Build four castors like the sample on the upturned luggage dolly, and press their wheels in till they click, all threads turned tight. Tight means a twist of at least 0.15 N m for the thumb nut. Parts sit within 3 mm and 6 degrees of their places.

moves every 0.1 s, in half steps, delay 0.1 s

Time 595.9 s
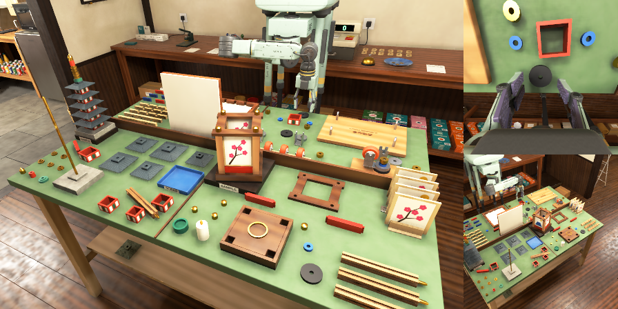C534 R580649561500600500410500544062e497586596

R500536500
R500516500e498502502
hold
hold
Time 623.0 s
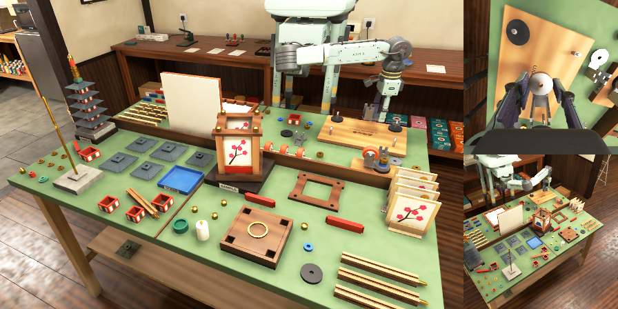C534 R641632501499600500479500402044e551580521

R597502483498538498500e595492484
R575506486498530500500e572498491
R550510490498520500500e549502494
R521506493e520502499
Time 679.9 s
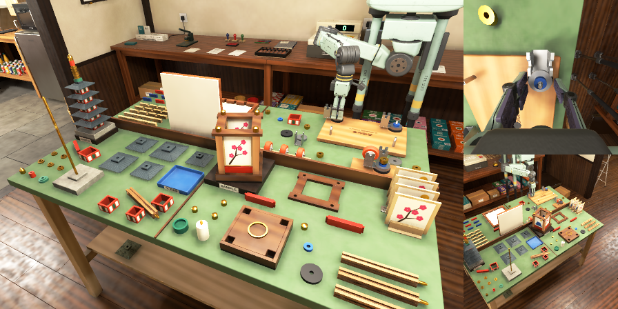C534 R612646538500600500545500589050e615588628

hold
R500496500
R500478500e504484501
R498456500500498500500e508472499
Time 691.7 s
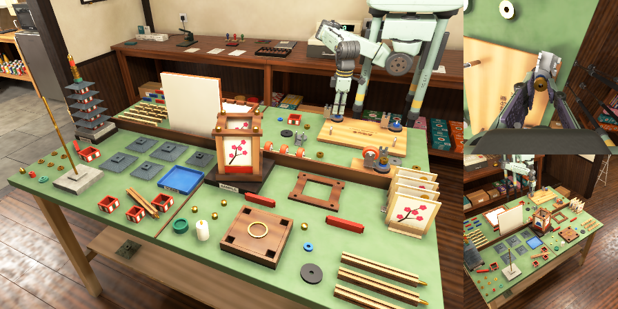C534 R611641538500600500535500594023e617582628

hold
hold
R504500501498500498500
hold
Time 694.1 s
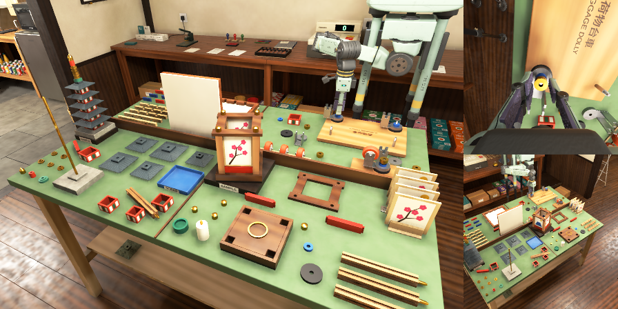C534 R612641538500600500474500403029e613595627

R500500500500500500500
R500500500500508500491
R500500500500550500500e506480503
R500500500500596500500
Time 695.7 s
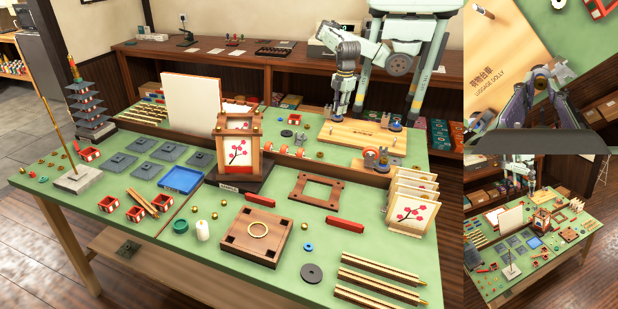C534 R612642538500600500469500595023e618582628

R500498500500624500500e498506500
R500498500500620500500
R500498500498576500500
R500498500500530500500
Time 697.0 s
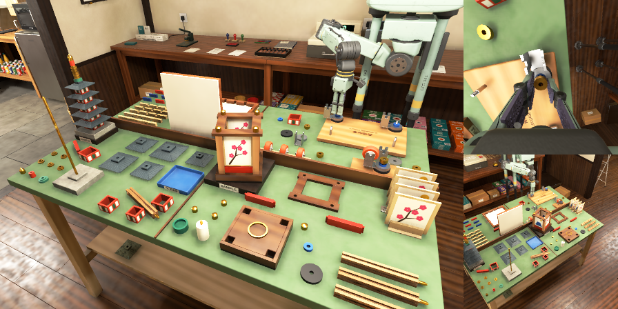C534 R612642538500600500564500577023e618581628

R500496500500400500506
R500498502500374500500
R500502500500374500500e486544498
R500502500500374500500
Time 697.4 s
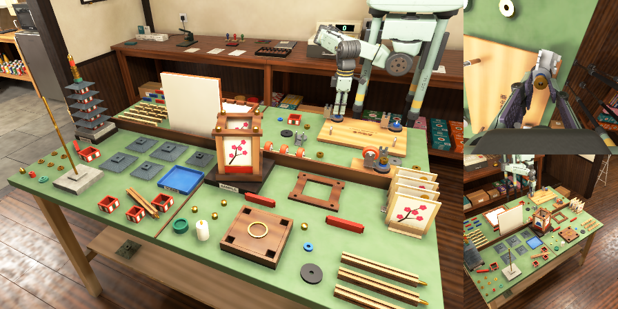C534 R612641538500600500524500597030e615588628

R502500500500376500500e489538494
R500500500500374500500e494518497
R500500500500374500500e500498500
R500500500500376500500e498506498
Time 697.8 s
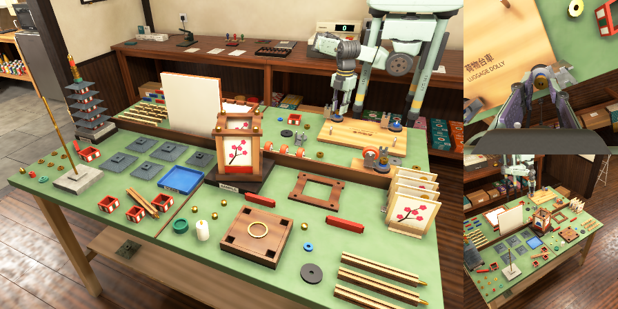C534 R612641538500600500430500571030e613595627

R500500500500374500500e500498498
R500500500500376500500e500498500
R500500500500374502500e500502502
R500500500500376500500e502494502
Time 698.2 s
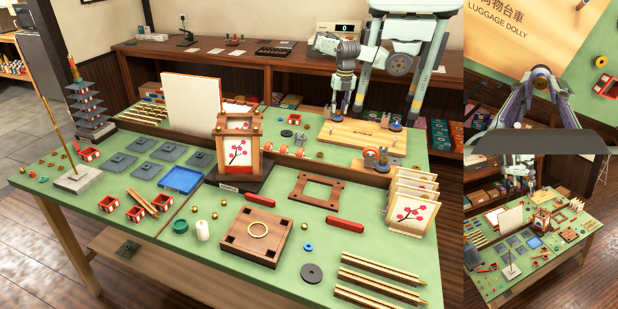C534 R612641538500600500401500490030e613595627

R500502500500374500500e499504496
R500500500500372500500e502494502
R500500500500382500500e501496504
R500500500500426500500
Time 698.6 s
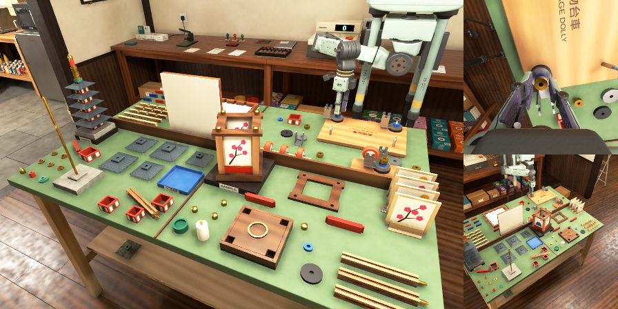C534 R612641538500600500446500416030e613595627

R500500500500470500500
R500500500
hold
hold
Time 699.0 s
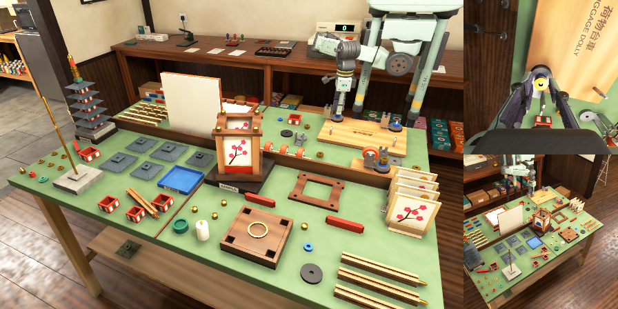C534 R612641538500600500477500403030e613595627

hold
hold
R500502500
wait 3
R500500500500550500490e505482505
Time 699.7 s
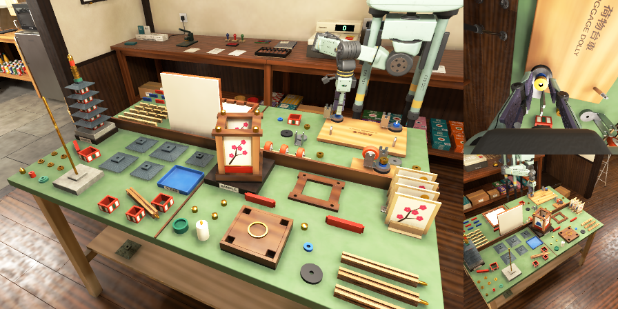C534 R612641538500600500476500403030e613595627

R500500500500600500500
R500498500500624500500e513458506
R500500502500626500500
R502500502500624500500e516456504
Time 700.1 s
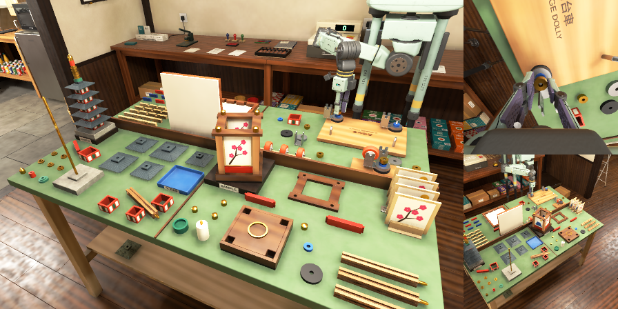C534 R612641538500600500421500438024e615590627

R502500500500626500495e518448500
R502500500500626500500e508476499
R502500500500624500500
R502498500500626498500e496508497
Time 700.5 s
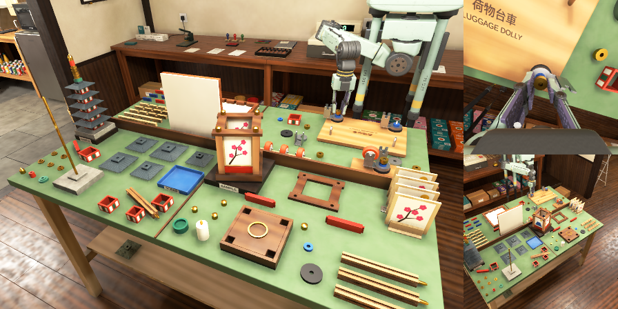C534 R612642538499600500403499524024e617582628

R502498500500626498500
R502498500500624500500e498506500
R500498500500624500500
R500498500500624500500e496508499
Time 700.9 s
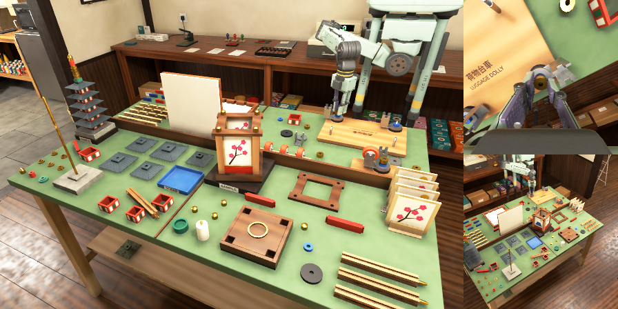C534 R612642538500600500448500586023e617582628

R500498500500628500500
R500498500500626500500e502496502
R500498500500616500500e500502502
R500498500500576500500
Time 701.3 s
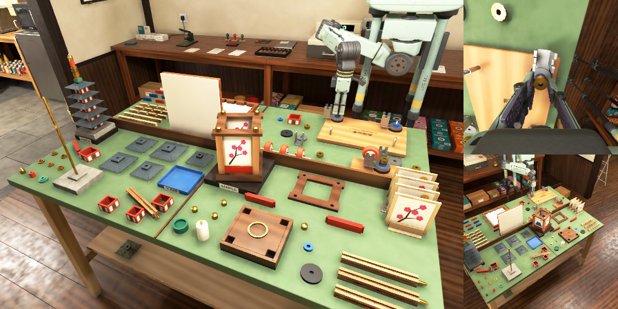C534 R612642538500600500545500589023e618582628

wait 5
R500496502
hold
hold
R500496502500452500510
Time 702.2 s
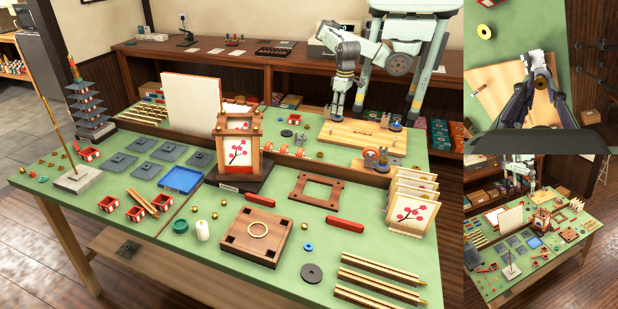C534 R612642538500600500563500577023e617582628

R500496502500400500506
R500496500500376500500e484544496
R502500498500376500500
R500502498500374500500e488536496
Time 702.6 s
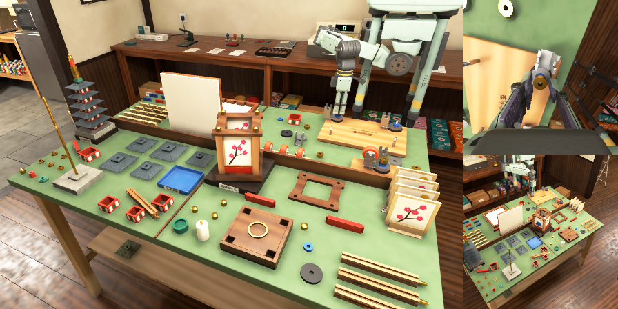C534 R612641538500600500513500599030e615589628

R500502500500374500500
R500500500500374500500e496512497
R502500500500374500500e500500500
R500500500500376500500e498504498
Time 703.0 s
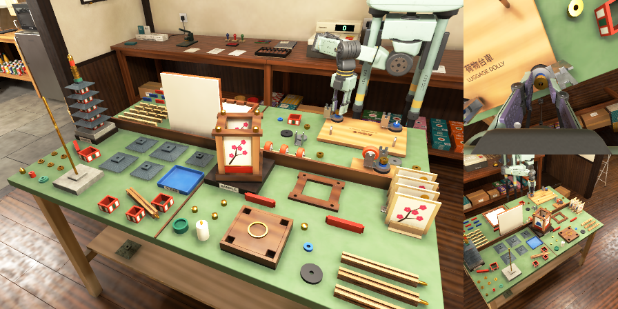C534 R612641538500600500430500571030e613595627

R500500500500376500500e502494502
R500500500500374500500e500502500
R500500500500376500500e500500500
R500500500500374500500e500500500
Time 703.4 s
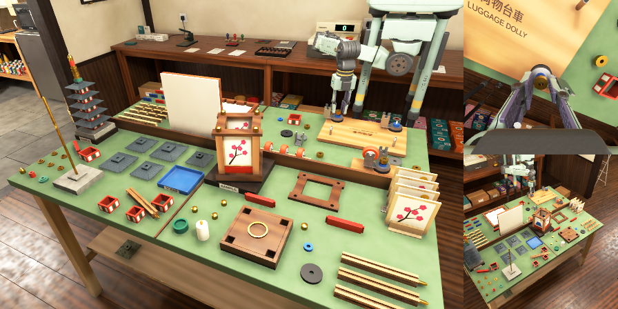C534 R612641538500600500400500490030e613595627

R500500500500374500500e498506500
R500500500500374500500e501496504
R500500500500382500500e500498500
R500500500500424502500
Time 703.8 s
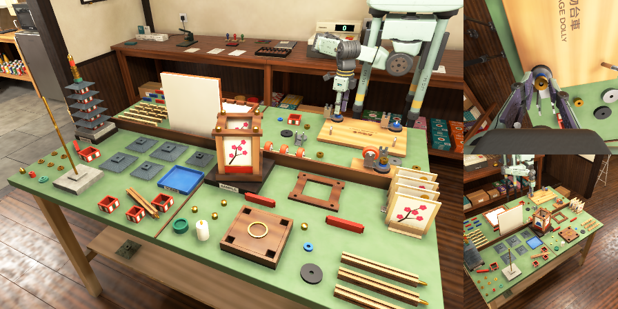C534 R612641538500600500446500416030e613595627

hold
R500500500500496500500
hold
R500500500500508500490
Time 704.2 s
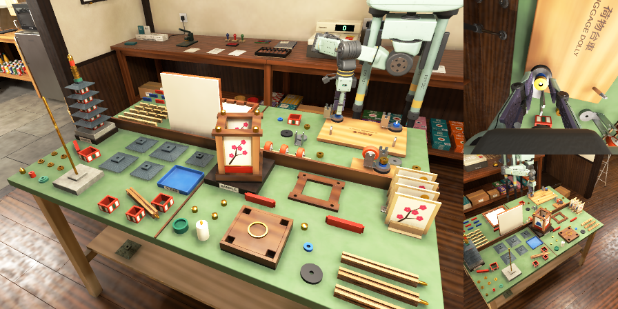C534 R612641538500600500477500403030e613596627

R500500500500550500500e506482503
R500500500500596500500
R500500502500622500500e513458506
R500500502500628500500
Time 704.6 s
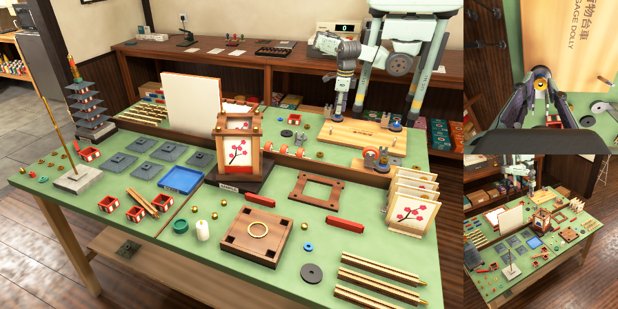C534 R612641538500600500447500415025e614593627

R500500502500626500494e516452504
R502498502500626498500
R502498502500628498500e510474501
R502498502500628498500
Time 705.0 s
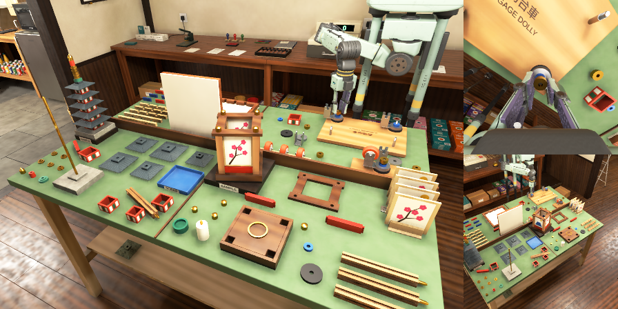C534 R612641538499600500401499489024e617584628

R502498502500628500500e504490501
R502498502500624500500e500500500
R504498501500628498500e498504500
R504498501500628498500e500500498
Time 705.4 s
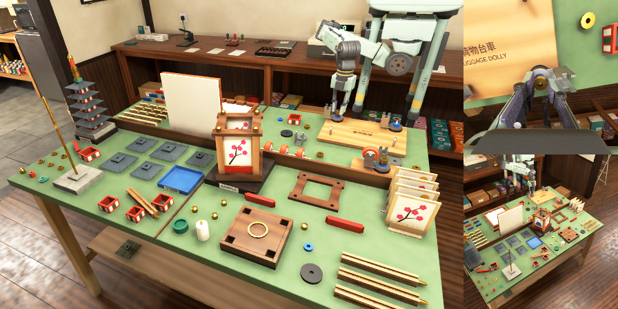C534 R612641538499600500429500571024e618582628

R502498500500626498500e500500498
R502498500500624500500e500500500
R502498498500626500500e498500500
R502498498500618500500e498504500
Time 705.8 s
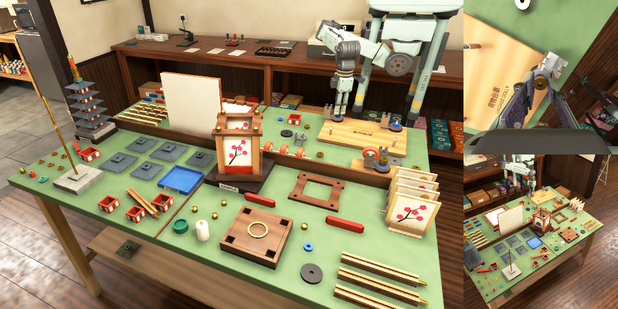C534 R612641538500600500512500599024e618582628

R502498498500576500500
R502498498498530500500
hold
hold
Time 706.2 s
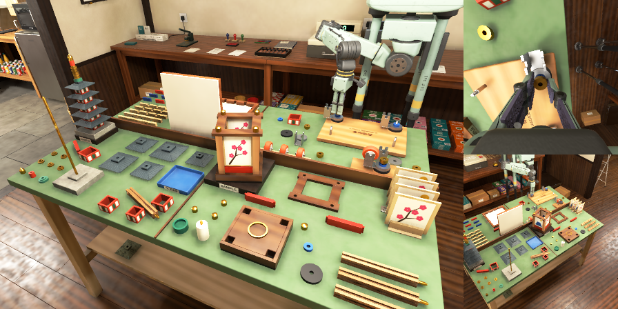C534 R612641538500600500564500577024e618582628

R500498498500448500510
R500498498500398500506
R500498498500374498500e482546496
R500500500500376498500
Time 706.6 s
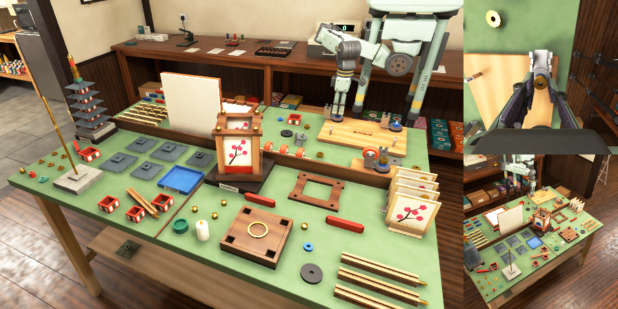C534 R612641538500600500534500594027e616587628

R500500500500374500500e488538496
R502502500500372500500
R500500500500374500500e496510497
R500500500500376500500e500496498
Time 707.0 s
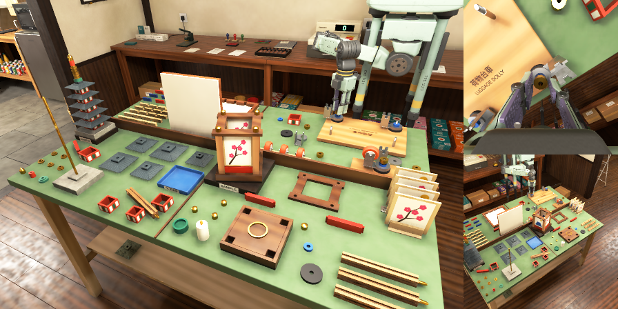C534 R612641538500600500447500585030e613595627

R500500500500374500500e500502502
R500502500500374500500e502496502
R500500500500374500500e500500500
R500498500500374500500e500498500
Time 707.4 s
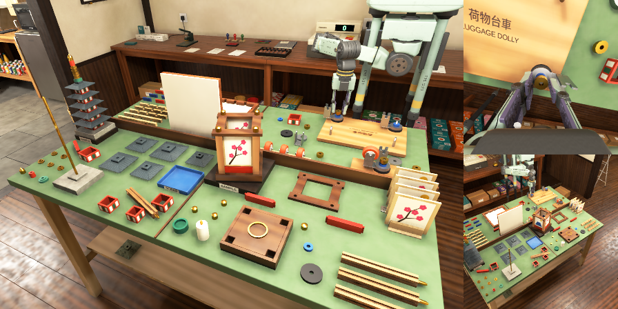C534 R612641538500600500401500513030e613595627

R500500500500374500500e500500500
R500500500500376500500e498508500
R500500500500374500500e502494502
R500500500500384500500e501496504
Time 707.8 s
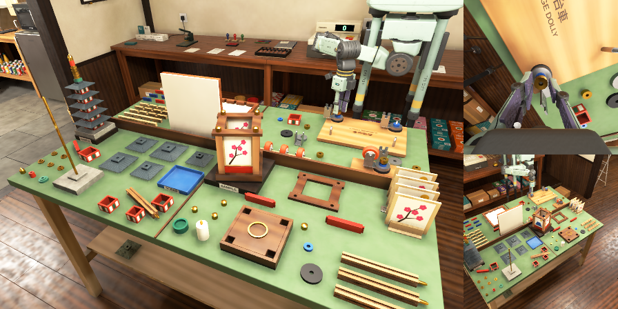C534 R612641538500600500429500430030e613596627

R500500500500426500500
R500500500500470500500
R500500500500494500500
hold
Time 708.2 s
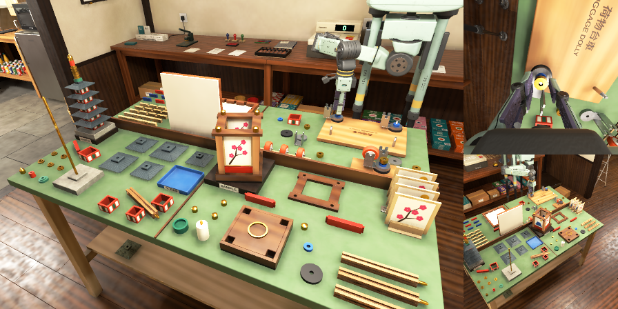C534 R612641538500600500476500403030e613596627

hold
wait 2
R500502500
hold
hold
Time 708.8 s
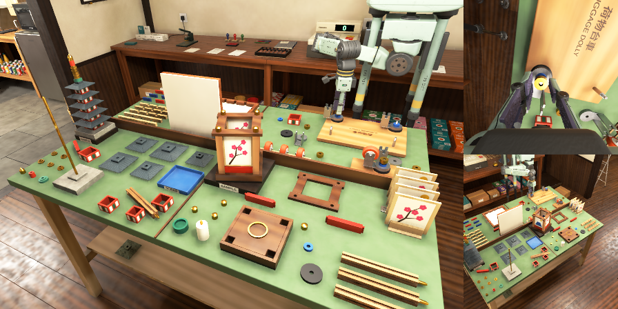C534 R612641538500600500477500403030e613596627

hold
R500500500500550500490e505482505
R500500500500600500500
R500500500500622500500e511462506
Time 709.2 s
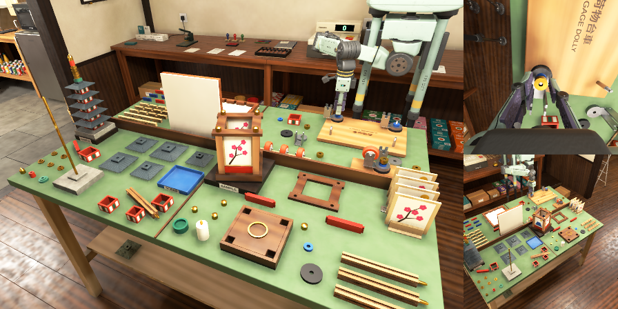C534 R612641538500600500455500411027e613595627

R500500502500626500500
R500500502500628500500e516454504
R502500502500624500494e518450502
R502500502502622500500e512466500
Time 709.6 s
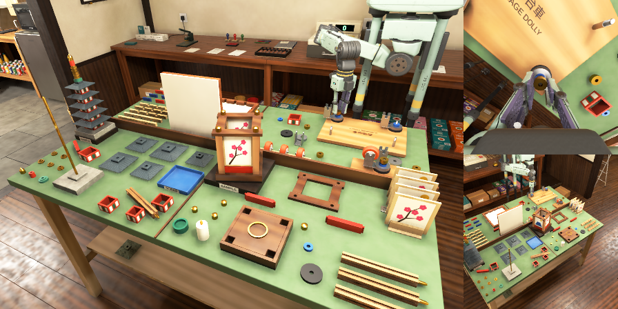C534 R612641538500600500402500479024e616587628

R502500502500628498500e504488499
R502500502500624498500e500500500
R502500500500624498500e498502498
R502498500500626498500e498504498
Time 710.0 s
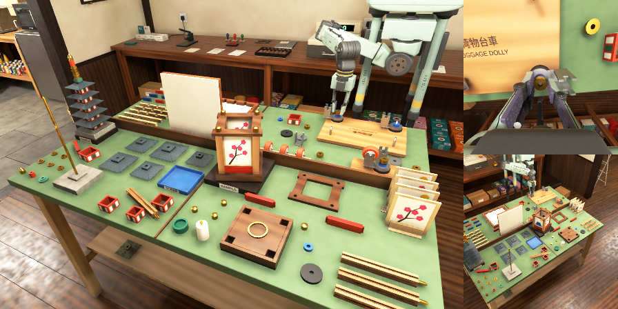C534 R612642538500600500423500563024e617582628

R504498501500626500500e500502500
R504498501500628500500e500502500
R502498498500624500500e498502500
R502498498498626498500
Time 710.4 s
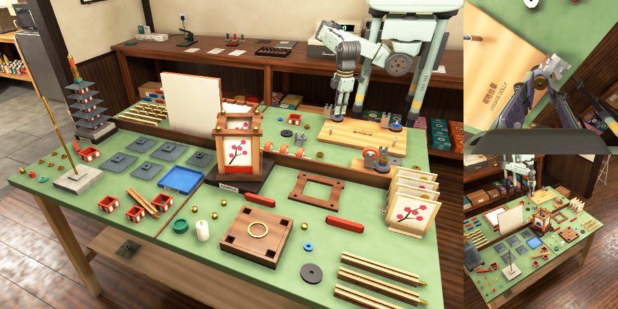C534 R612642538500600500501500600024e617583628

R502498498498618500500e500502502
R502498498500574500500
R502498498500530500500
hold
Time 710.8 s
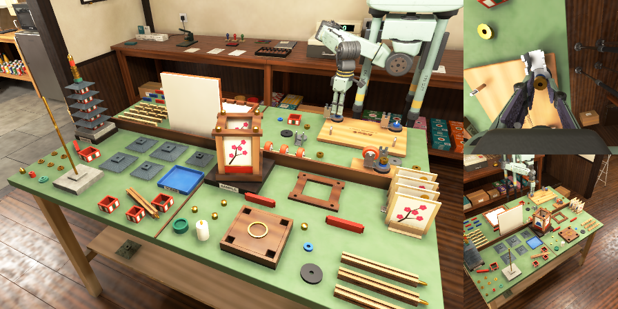C534 R612642538500600501563500577024e617583628

hold
R500498498498450500510
R500498498498402500506
R500500498500380500500e484544496
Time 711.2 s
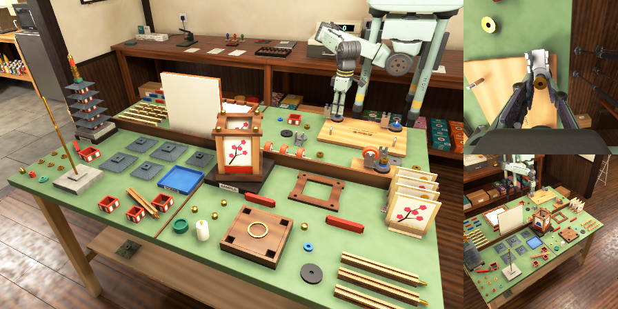C534 R612641538500600500554500584026e617584628

R500502500500376500500
R500500500500378500500e489538494
R500500500500378500500
R500500500502380500500e496508497
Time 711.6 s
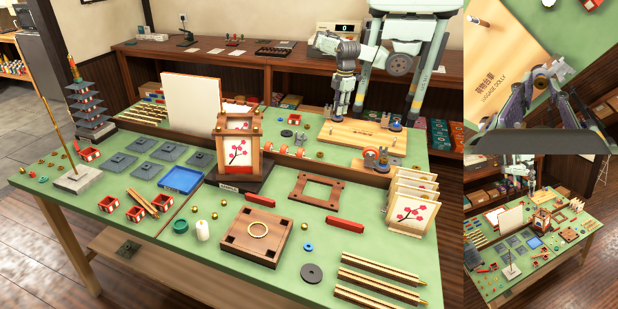C534 R612641538500600500461500592030e614593627

R500500500502378500500e500494500
R500500500500376500500
R500500500500378500500e500500500
R500502500500376500500e502494502
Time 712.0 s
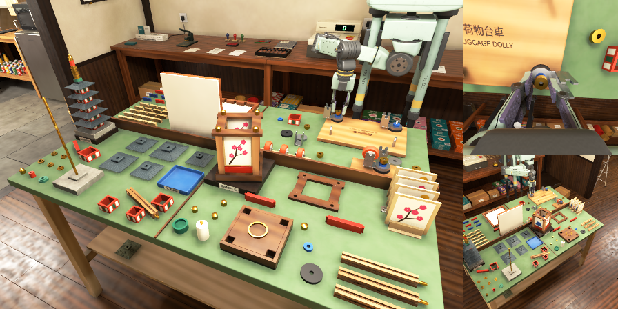C534 R612641538500600500404501529030e613596627

R500498500500376502500e502494502
R500500500500380500500e500498498
R500500500500380500500e498506498
R500500500500376500500e502496502
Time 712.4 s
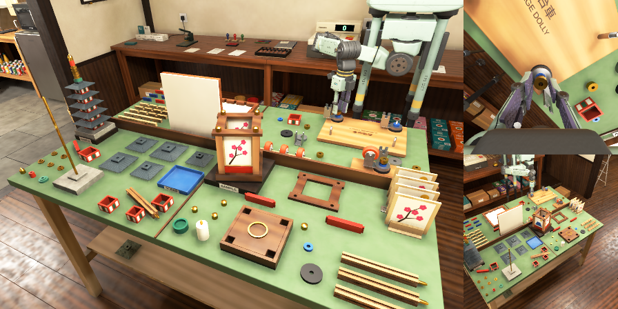C534 R612641538500600500416500446030e613595627

R500500500500384500500e502494502
R500500500500428500500
R500500500500470500500
hold
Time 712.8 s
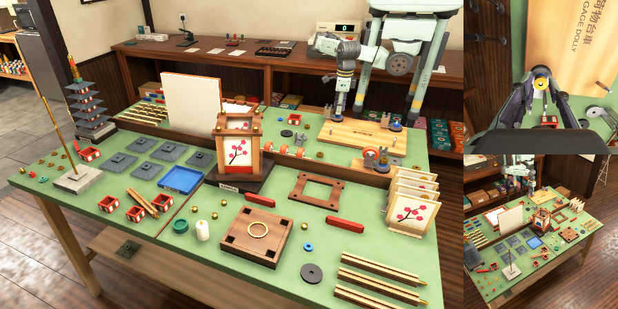C534 R612641538500600500467500406030e613595627

R500500500500500500500
R500500500500510500481
R500500500500548500500e506482503
R500500500500588500500
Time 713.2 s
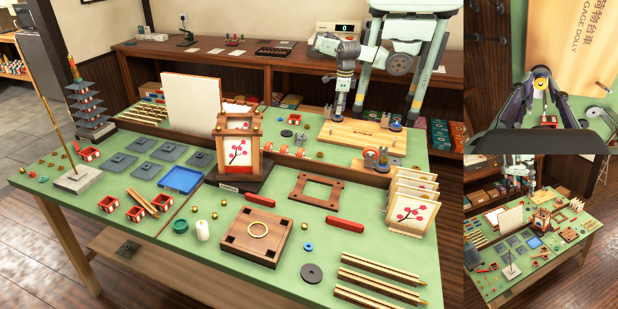C534 R612641538500600500463500407026e613595627

R500500500500612500500e511462506
R500500500500616500500
R502500500500616500500e514458504
R502498500500614500500e516454502
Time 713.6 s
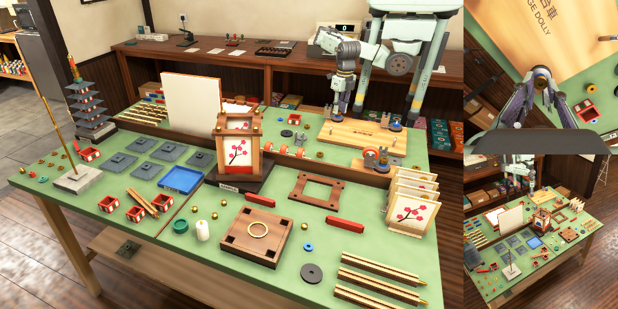C534 R612642538500600500408500461023e615589628

R502498500500616500500
R502498500500618500500e504490501
R502498500500616500500
R502498500500616500500e498506500
